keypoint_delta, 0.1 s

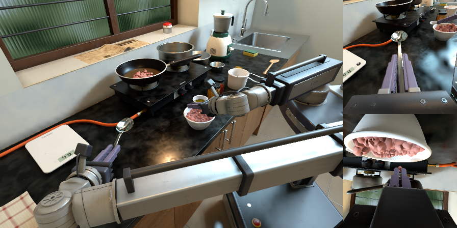R 68 442 648, -53 47 70, -80 0 -60, 4. L -185 407 381, 10 33 94, 99 0 -10, 12. Camera 1360, -2 60 80, 100 3 0

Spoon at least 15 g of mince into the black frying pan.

R509508493515514499507514496 L500500500489499501512499499
